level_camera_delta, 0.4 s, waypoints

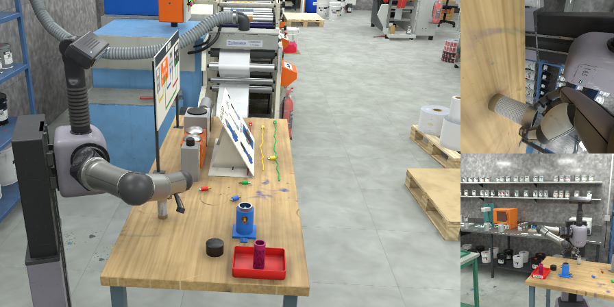R -225 861 1573, 7 68 73, -100 0 9, 25, tips 13 14 105, 13 66 105, 5 37 62, -9 34 56. Base. Camera 945, 1 40 92, 100 -2 0

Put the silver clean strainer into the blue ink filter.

R500500500500500500492t500503500i500495500m500500501r500500500 B500500500
